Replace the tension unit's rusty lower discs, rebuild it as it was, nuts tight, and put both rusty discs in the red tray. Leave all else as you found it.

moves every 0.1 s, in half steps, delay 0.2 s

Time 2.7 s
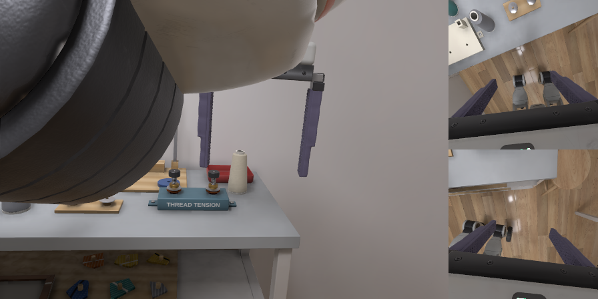C514 R513537364500600500600500490128e545458297 L419533365500600500599500490128e345476361

hold
B502500504
B508500515
B516500530
R498502504 B523501544
L498502502 B529502556
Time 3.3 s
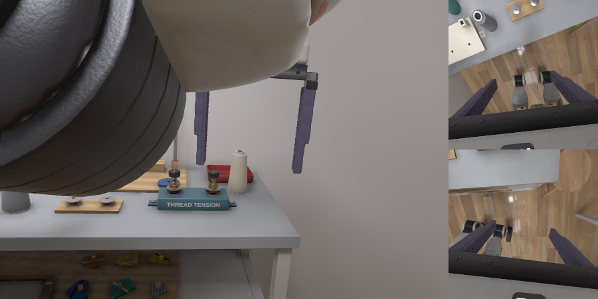C514 R509537371500600500600500495128e545458306 L415532368500600500600500495128e341475361

R498500502 B533502564
B536502569
R498500500 L498500500 B537502571
B536502569
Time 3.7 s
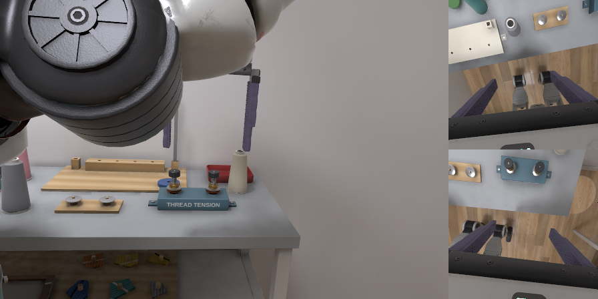C514 R488537400500600500599500514128e536458343 L397533379500600500599500514128e326476357

B533502564
B529502555
B523501544
L502500500 B516501531
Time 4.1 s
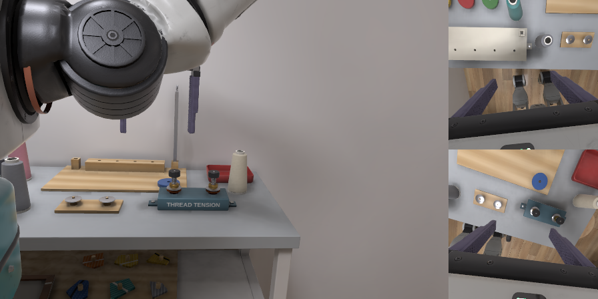C514 R461537426500600500594500533128e519458379 L376533387500600500594500533128e311476351

R504500498 B508501517
L504498500
R504498498
hold
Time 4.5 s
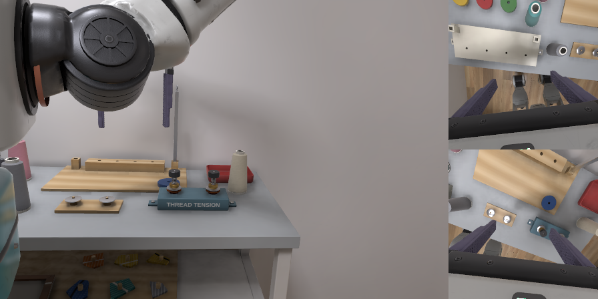C514 R452537432500600500592500539128e513458389 L369533388500600500592500539128e307476349

hold
hold
hold
hold
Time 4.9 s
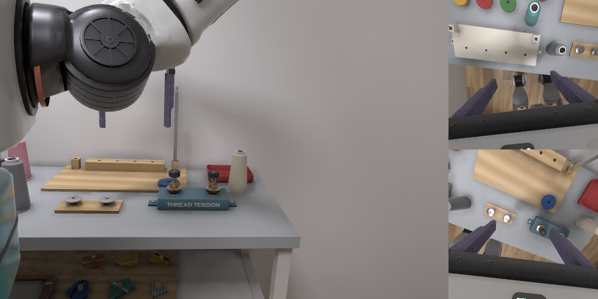C514 R453537432500600500592500539128e513458388 L370532388500600500592500539128e307476349

R502500500500516500460
R506502500500536500460
R510502499500562500460
R512502499500586500500
R512504497500598500500
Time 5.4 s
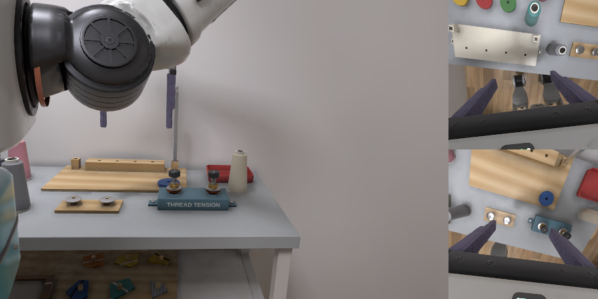C514 R454538432500600500598500520128e513458388 L370532388500600500592500539128e307475349

R514504497500600500460
R514504499500602500460
R514504501500604500460e501492488
R514504499500604500463e505498492
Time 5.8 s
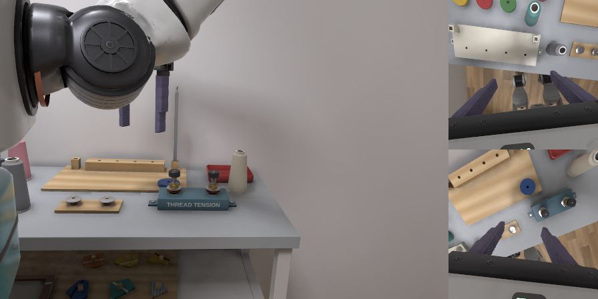C514 R457538431500600500580500440076e512452383 L370532388500600500592500539128e307476349

R516504499500602500500e507500491
R514502499500602500500e505496492
R514504499500604500500e507500491
R514504499500604500500e503496490
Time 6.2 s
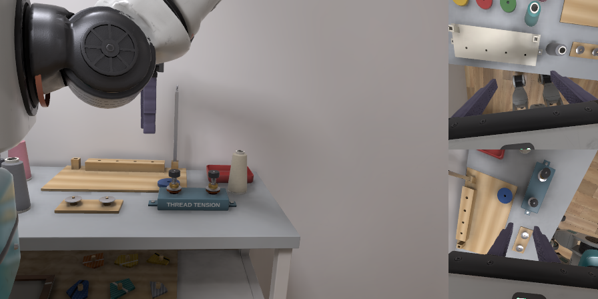C514 R460539431500600500514500401048e513452381 L370532388500600500592500538128e307475349

R516504497500602500500e505498492
R516502499500602500500e510502493
R516504499500604500500e505500492
R514504499500604500500e501498492
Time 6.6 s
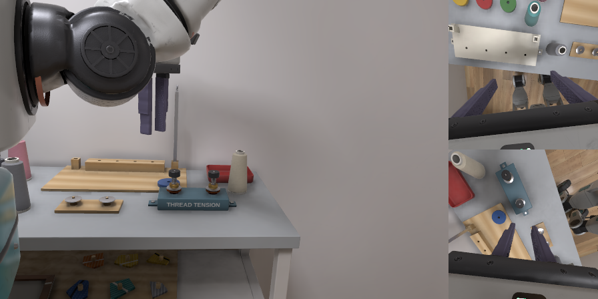C514 R464540431500600500439500420039e515452380 L370532388500600500592500539128e307475349

R514502499500604500500e501496492
R514504499500604500500e506500494
R514504499500602498500e504500494
R514504499500602498500e504500494
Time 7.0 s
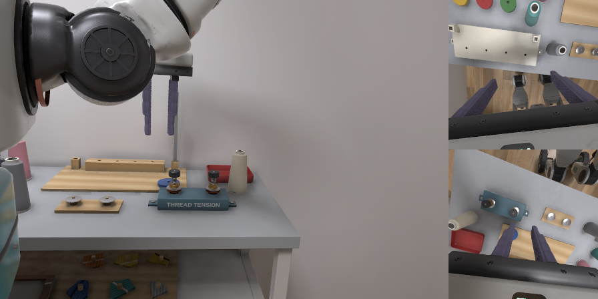C514 R467541431500600500402500478039e515451378 L370532388500600500592500539128e307475349

R516504499500604500500e508502493
R516504499500604500500e503496492
R514504497500604500500e499494492
R514502497500602500500e501498492
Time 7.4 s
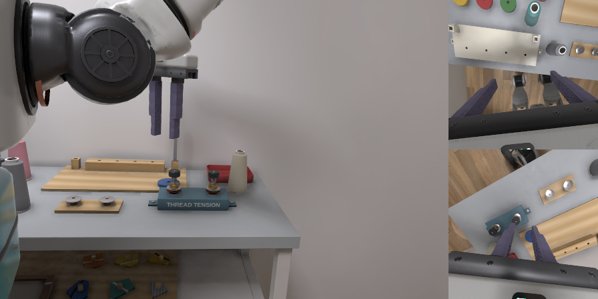C514 R470542430500600500421500562039e517451376 L370532388500600500592500538128e307475349

R514504499500602500500e506504494
R514504499500602498500e500498494
R514504499500594498500e500496494
R510502499500572500500e500494494
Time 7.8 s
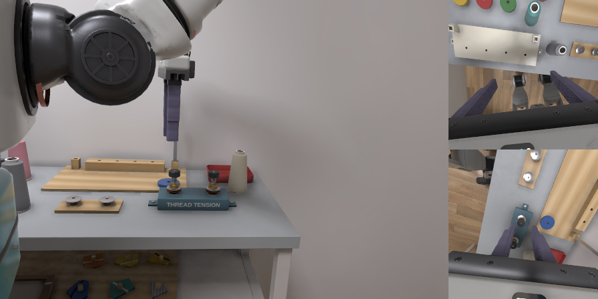C514 R473543430500600500488500599039e517451374 L370533388500600500592500539128e307476349

R506502500500546500500e496492496
R504500500500522500500
hold
hold
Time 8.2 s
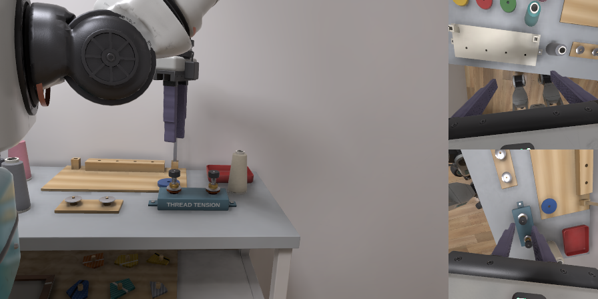C514 R475543430500600500526500596039e517450373 L370532388500600500592500539128e307475349

R500500500500500500500
hold
R500502500500502500500
R500514500500510500500
R500532500500520500500
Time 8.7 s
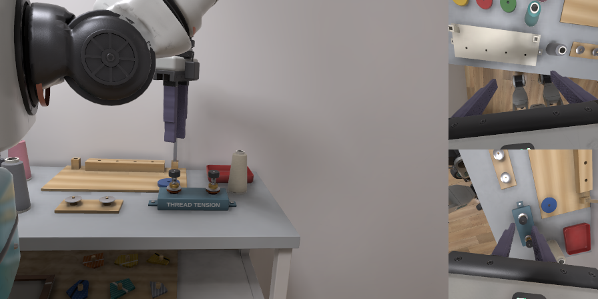C514 R475543430500600500528500596039e517450373 L370532388500600500592500539128e307475349

R500552500500532500500
R500566500500542500500
R502562498500538500500
R502550500500526500500
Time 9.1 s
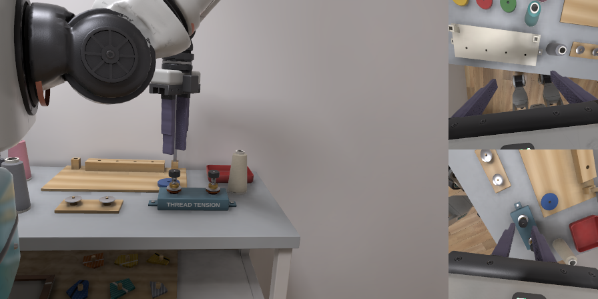C514 R475552430500600500545500589039e515450376 L370532388500600500592500539128e307475349

R500536500500514500500
R500528500500504500474
R500516500
hold
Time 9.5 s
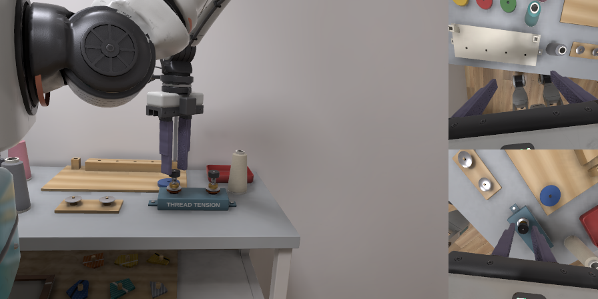C514 R475563430500600500560500580039e511450382 L370532388500600500592500539128e307475349

hold
hold
hold
hold
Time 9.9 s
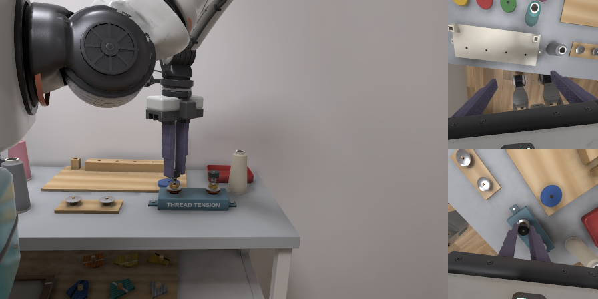C514 R475563430500600500560500580025e511451382 L370532388500600500592500539128e307475349

hold
R500500500500450500500
R500498500500400500500
R500498500500384500500
R500498500500384500500
R500498500500384500500
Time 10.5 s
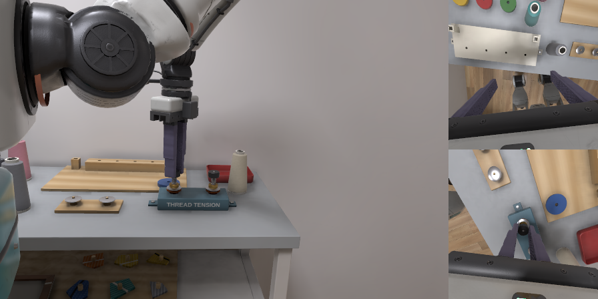C514 R475563430500600500515500599024e517456382 L370533388500600500592500539128e307475349

R500498500500382500500
R500498500500382502500
R500498502500382502500
R500498502500382500500
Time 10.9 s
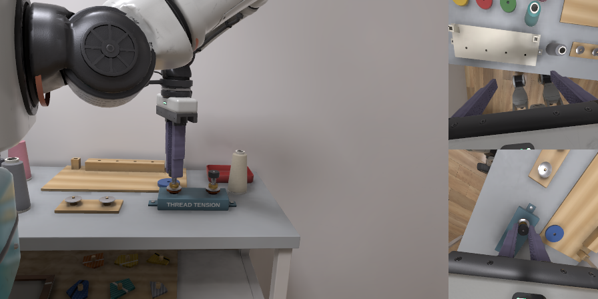C514 R475563430501600500432500574024e524464382 L370532388500600500592500539128e307475349

R500498502500384500500
R500498502500384500500
R500498502500382500500
R500498502500382500500
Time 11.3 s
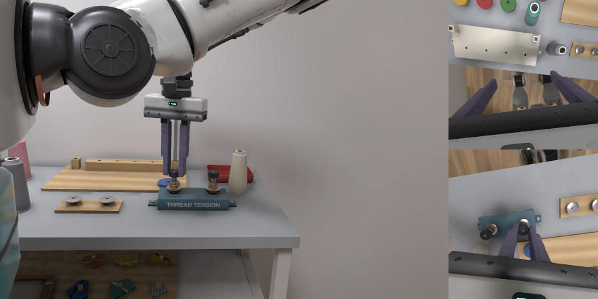C514 R475563430500600500400500505024e527470382 L370532388500600500592500539128e307475349

R500498502500382500500
R500498502500382500500
R498498502500382500500
R498498500500384500500
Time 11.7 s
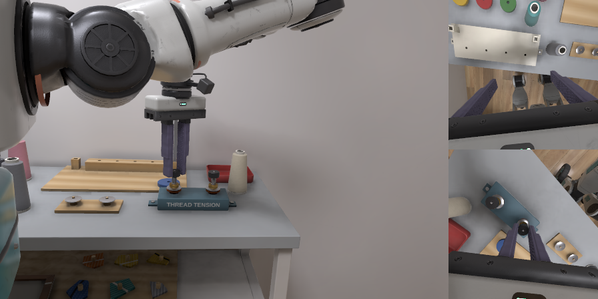C514 R475563430500600500443500418024e531477382 L370532388500600500592500539128e307475349

R498498500500384500500
R500498500500382500500
R500498500500382500500
R500498500500382500500e504518502
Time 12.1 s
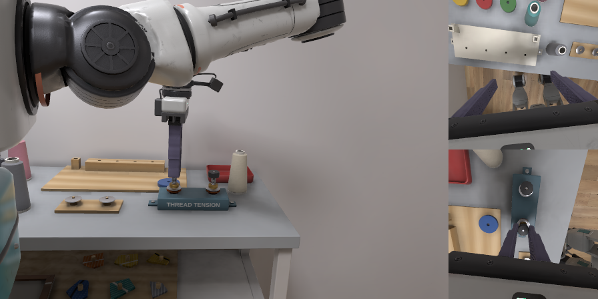C514 R475563430500600500528500404024e532480383 L370532388500600500592500539128e307475349

R498498500500382500500
R500498500500382500500
R500498500500382500511
R500498500500382500500
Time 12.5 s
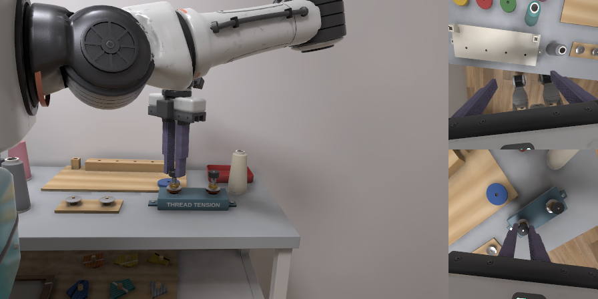C514 R475563430500600500593500462024e533483383 L370532388500600500592500539128e307475349

R500498500500398500500
R500500498498482500500
R500502498498572500500e498498502
R500502500500610500500
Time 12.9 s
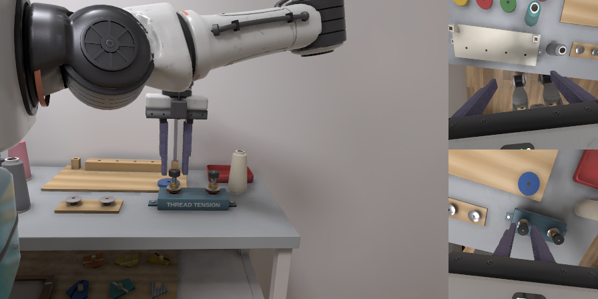C514 R475563430500600500594500535035e533484383 L370532388500600500592500539128e307475349

R500500500500616500500
R500500500500618500500
R500500500500618500500
R500500500500618500500e496492500
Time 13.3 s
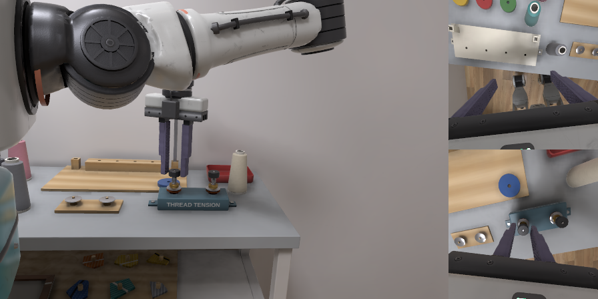C514 R475563430500600500594500467035e533483383 L370532388500600500592500539128e307475349

R500500500500618500500
R500500500500618500500
R498500500500618500500
R500500500500618500500
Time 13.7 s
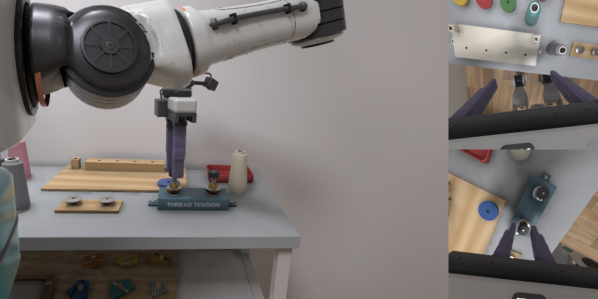C514 R475563430500600500522500402035e532480382 L370533388500600500592500539128e307475349

R500498500500618500500
R500500500500616500500
R500500502500616500500e494484498
R500500500500618500500
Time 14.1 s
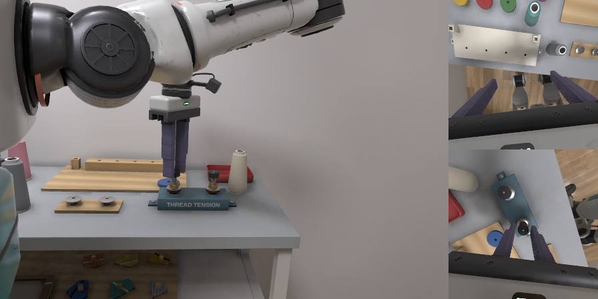C514 R475563430500600500437500422035e530475382 L370532388500600500592500539128e307475349

R500500500500618500500
R500500500500618500500
R500500500500618500500
R500500500500616498500
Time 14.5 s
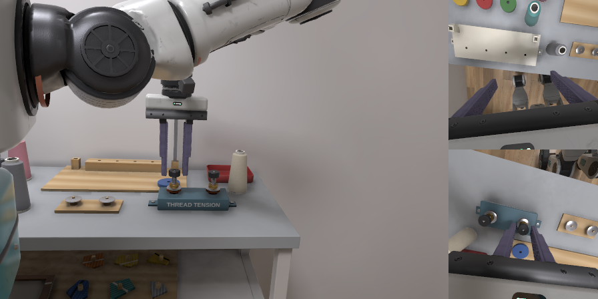C514 R475563430500600500400500500035e527470382 L370532388500600500592500539128e307476349

R500500500500616498500
R500500500500618500500
R500500500500618500500
R500498500500616500500e474466498
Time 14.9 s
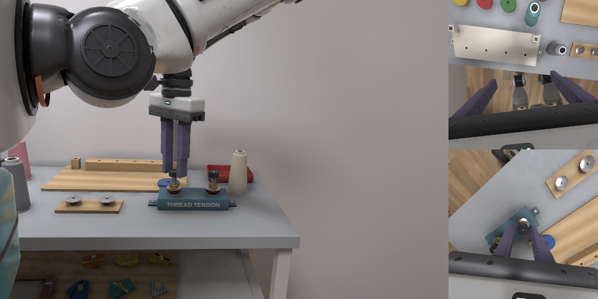C514 R475563430500600500438500578035e522462382 L370532388500600500592500539128e307476349

R500500498500616500478
R500500498500618500500
R500500500500602500500
R500500500500518500500
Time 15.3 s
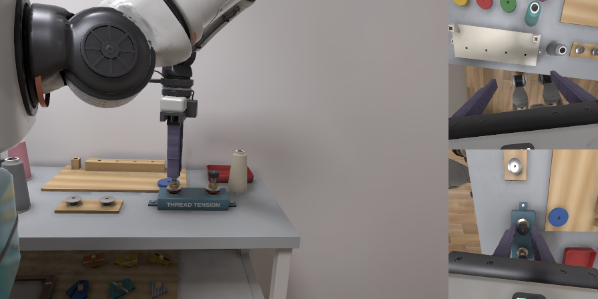C514 R475563430500600500522500598035e515454382 L370532388500600500592500539128e307476349

R500500500500428500500e530530502
R500500500500390500500
R500500500500382500500
R500500500500382500500
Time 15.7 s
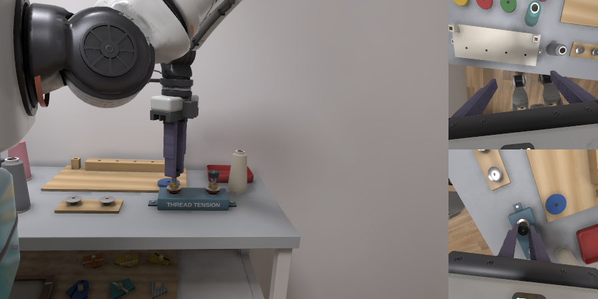C514 R475563430500600500516500599024e518457382 L370532388500600500592500538128e307475349

R500500500500382500500
R500500502500382500500
R500500502500384500500
R500500502500384500500
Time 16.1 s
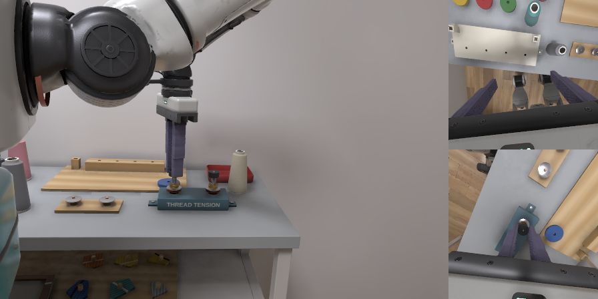C514 R475563430500600500432500574024e525465382 L370532388500600500592500539128e307475349

R500500502500382500500
R500500502500382500500
R500500502500382500500
R500500502500382500500
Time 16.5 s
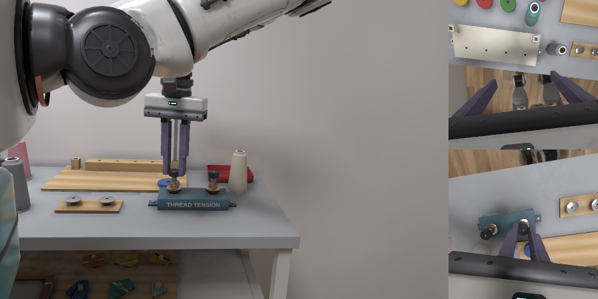C514 R475563430500600500400500493024e529472382 L370532388500600500592500539128e307475349

R500500502500382500500
R500500502500384500500
R498500502500384500500
R498500502500382500500
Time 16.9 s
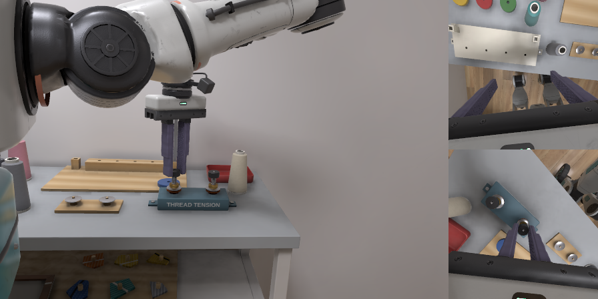C514 R475563430500600500434500425024e530476382 L370532388500600500592500539128e307475349

R498500500500382500500
R498500500500382500500
R498500500500382500500
R498500500500382500500
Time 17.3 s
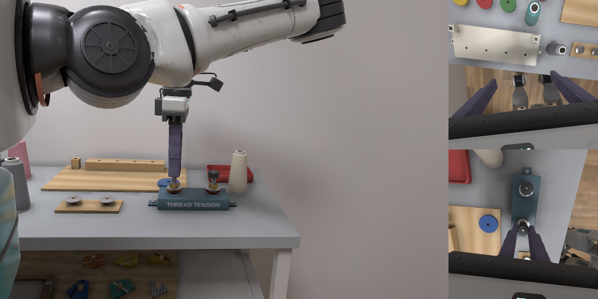C514 R475563430500600500517500402024e532480383 L370532388500600500592500539128e307475349

R500500500500382500500
R500500500500382500500
R500500500500382500510e504518502
R500500500500382500500
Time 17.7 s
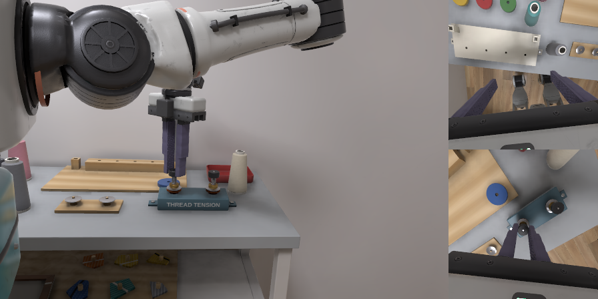C514 R475563430500600500593500463024e532483383 L370532388500600500592500539128e307475349

R500500500500392500500
R500500500500432500500
hold
hold
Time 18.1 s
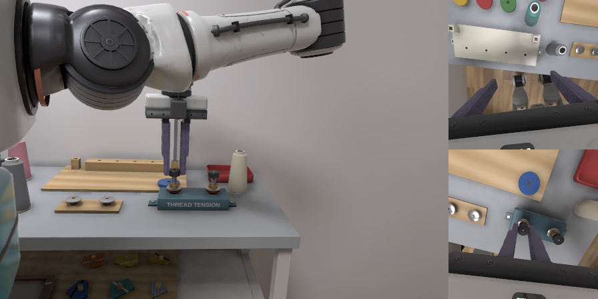C514 R475563430500600500591500542035e533485383 L370532388500600500592500539128e307475349

hold
hold
hold
R500500500500550500500
R500500500500598500500
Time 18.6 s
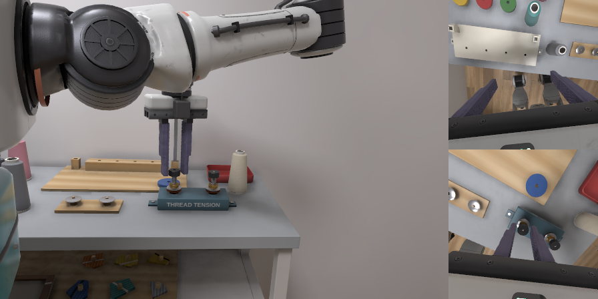C514 R475563430500600500589500546034e533485383 L370532388500600500592500539128e307475349

R500500500500616500500
R500500500500618500500
R500500500500618500500e500496498
R500500500500618500500
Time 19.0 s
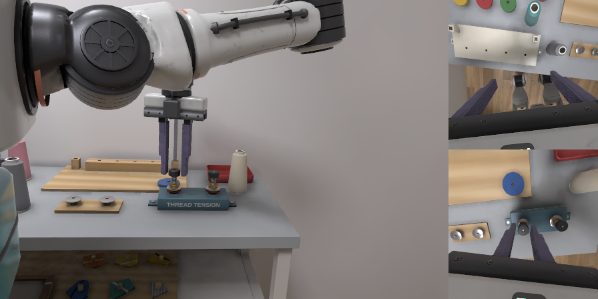C514 R475563430500600500594500467034e532482383 L370532388500600500592500539128e307475349

R500500500500618500500
R500498500500616500500
R500500500500616500500
R500500500502618500500e498492498
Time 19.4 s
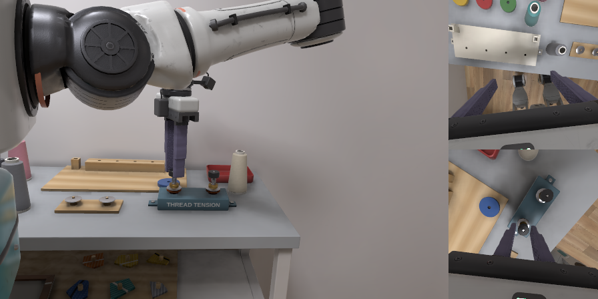C514 R475563430500600500533500406034e532480383 L370532388500600500592500539128e307476349

R500500500502618500500
R498500500500618502500
R500500500500618500500
R500500500500618500500
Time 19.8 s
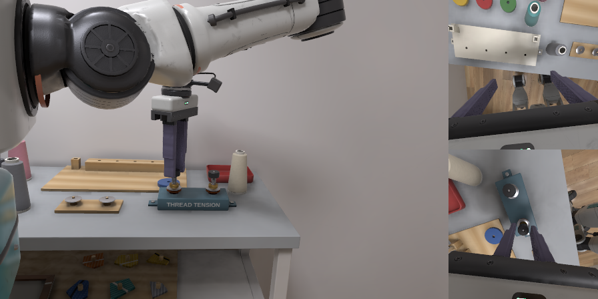C514 R475563430500600500447500415034e531478382 L370532388500600500592500539128e307476349

R500500500500616500500
R500500500500616500500
R500500500500618500500
R500498500500618500500
